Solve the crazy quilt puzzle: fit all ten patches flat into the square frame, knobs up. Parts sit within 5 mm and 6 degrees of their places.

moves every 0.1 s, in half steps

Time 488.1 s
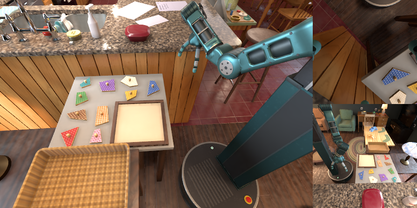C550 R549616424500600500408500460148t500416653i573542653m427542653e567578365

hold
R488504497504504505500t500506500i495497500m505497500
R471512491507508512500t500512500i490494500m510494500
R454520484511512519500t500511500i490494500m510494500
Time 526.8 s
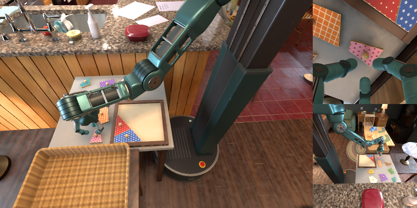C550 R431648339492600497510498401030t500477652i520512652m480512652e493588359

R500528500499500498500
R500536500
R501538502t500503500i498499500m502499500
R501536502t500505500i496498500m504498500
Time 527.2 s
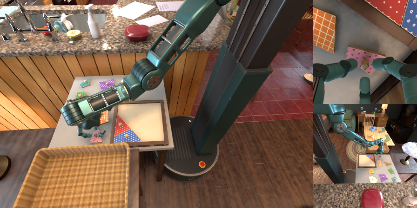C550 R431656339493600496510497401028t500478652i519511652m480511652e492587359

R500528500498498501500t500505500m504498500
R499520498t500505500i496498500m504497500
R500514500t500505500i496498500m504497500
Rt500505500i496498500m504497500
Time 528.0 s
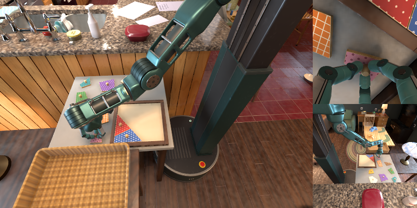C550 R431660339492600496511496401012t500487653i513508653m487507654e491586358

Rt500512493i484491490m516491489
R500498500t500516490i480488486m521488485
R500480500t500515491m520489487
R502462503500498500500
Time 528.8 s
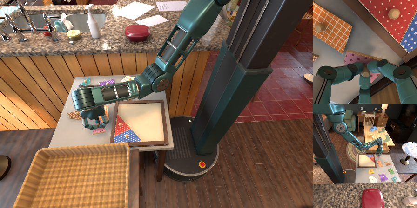C550 R437647347493600493535496406009t500489652i512507652m489507652e501596366

R552492578502434499500
R554498580503432500500
R553502583501430502500
R554502580500432500500
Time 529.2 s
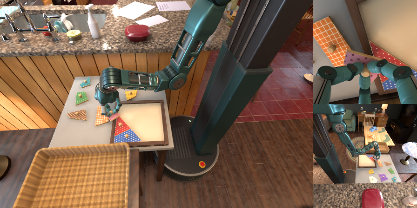C550 R448647364497600491577497436009t500489652i512507652m489507652e519608381

R551500577500434500500
R549502573500436500500
R541510562500446500500
R533520548501458502500
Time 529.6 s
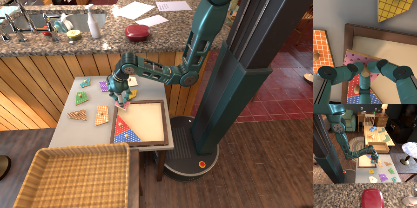C550 R458648379501600490597497475009t500489652i512507652m489507652e535612390

R521528529501474502500
R509530513500488500500
R501520504
hold
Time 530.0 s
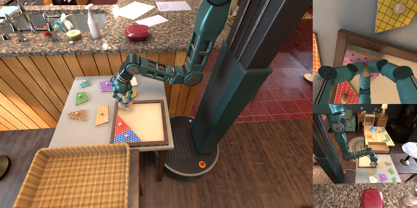C550 R460653382501600491599497484009t500489652i512507652m489507652e540613392

R500502500
hold
hold
R500504500504500499500
R499510498507498500500
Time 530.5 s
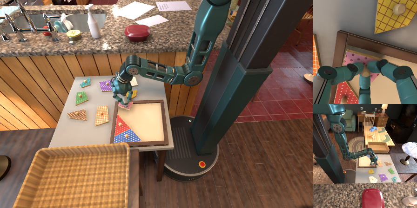C550 R460654382502600493599497484009t500489652i512507652m489507652e540613392

R499510498
R500508500
R500510500
R500510500
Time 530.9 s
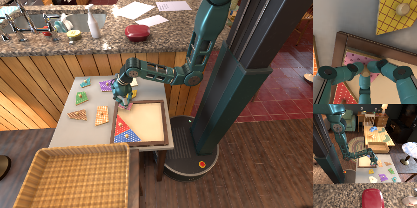C550 R460656382502600494599497484009t500489652i512507652m489507652e540613391

R498508501
R495508504
R494506505
R496504505
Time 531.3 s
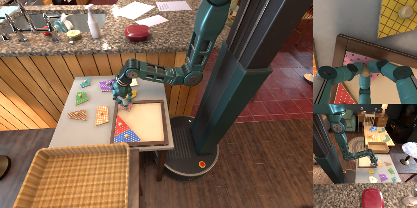C550 R459658382502600494599497484009t500489652i512507652m489507652e540613391

hold
R500502500
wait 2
Rt500511494i484491490m516491491
Rt500504498i494496497m506497497
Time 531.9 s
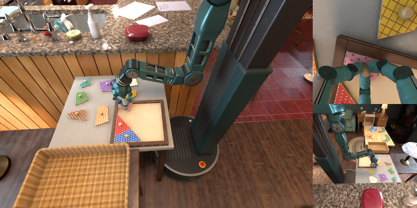C550 R459658383502600494599498484010t500488652i512507652m488507652e540613392

Rt500499500i501500500m499500500
Rt500499500
Rt500498500i501501500m499501500
Rt500498500i502501500m499501500
Rt500494500i504502500m496502500
Ri505503500m496502500
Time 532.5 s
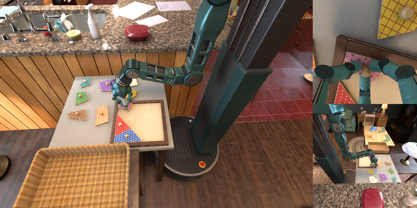C550 R459658383502600494599497484018t500483652i515509652m485509652e540613392

Rt500495501i506503501
Rt500497501i505503501
R498498501t500495501i506503501m498501500
R498484501t500493501i506504501m497502500
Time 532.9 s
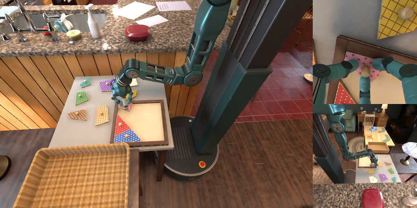C550 R459657383502600494599497484028t500478653i521512653m482510652e540613392

R494466499t500495500
R479456495t500499500i499500500
R458454491i497498500
R434466484503498500500t500502500
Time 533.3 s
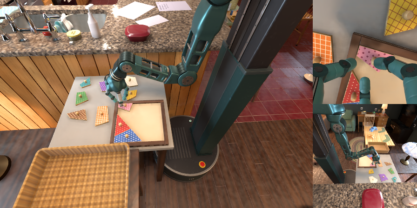C550 R452648381501600494599498484032t500476653i522512653m480512653e533612391

R413482479
R405494478503500500500
R403498479503500500500
R402498478504500502500
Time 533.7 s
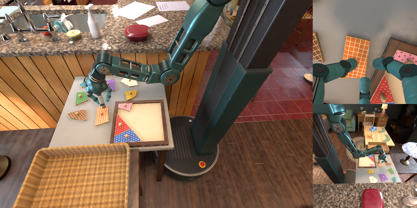C550 R431647376502600497599498485030t500477653i520512653m480512653e513607387

R402498478
R405500478502500503500
R407500479502498503500
R417500482502498503500
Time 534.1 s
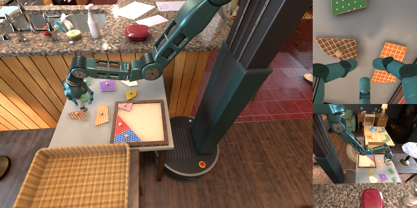C550 R413647372501600499599499486030t500477653i520512653m480512653e494596383

R429500485502500503500
R446504487
R461508491501500502500
R479506495
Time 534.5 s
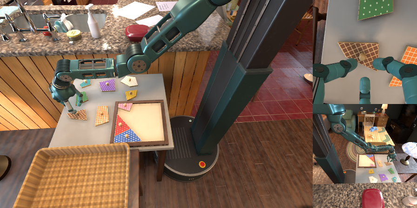C550 R400648369501600500599499486030t500477653i520512653m480512653e482585380

hold
hold
R501500502
R501502502
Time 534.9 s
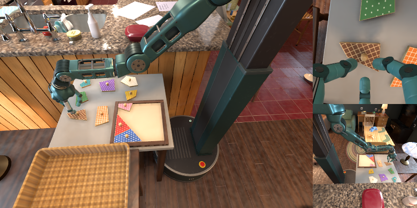C550 R400648369500600500599500486030t500477653i520512653m480512653e481585380

R498514501
R498526501
R498534501
R500538500t500503500i497498500m502499500
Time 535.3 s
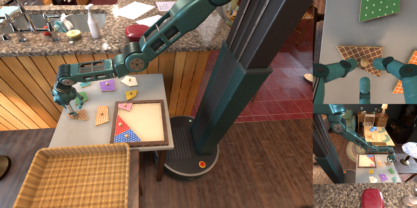C550 R399654369501600500599500486030t500477653i520512653m480512653e480584379

R500534500500500503500t500506500i495497500m505497500
R500528500i495497500
R500520500t500506500i495497500m505497500
R500514500500500500500t500506500i495497500m505497500
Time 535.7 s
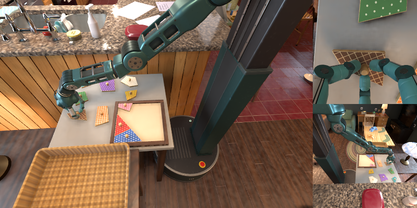C550 R399659370500600500599500486018t500483653i515509653m484509653e479582379

Rt500506500i495497500m505497500
R500502500t500506500i494497500m505497500
Rt500503499i496497498m504498498
Rt500508495i488493492m512493493
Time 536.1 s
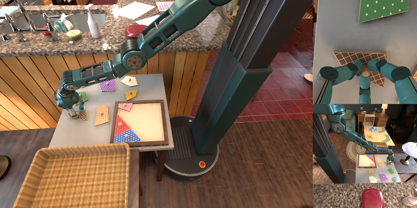C550 R399660369499600500599501486011t500488654i512507654m487508654e478581379

Rt500514491i481489486m519489487
Rt500516490i479488485m521488486
R500498500
R500482500t500515492i480488487
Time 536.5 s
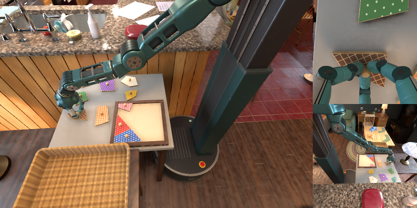C550 R399660369500600500599500486009t500489652i511507652m488507652e478581379

R502464499
R513452501500504500500
R530446500500510500500
R558456497500518500500
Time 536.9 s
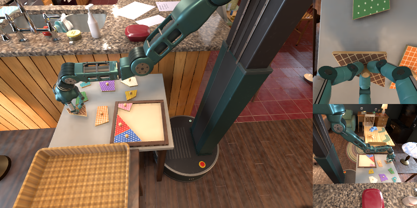C550 R404649369499600500598501480009t500489652i511507652m488507652e485588380

R582474497500526497500
R596490496500530497500
R599498497500532500500
R599502497500534500500
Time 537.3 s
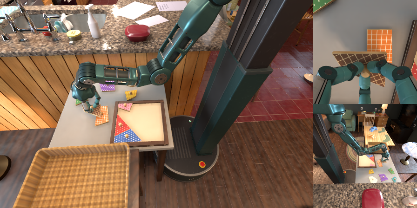C550 R425647369498600500591502459009t500489652i511507652m488507652e502601380

R599502497500534497500
R598502495500532497500
R598502495500532497500
R595502497500532497500
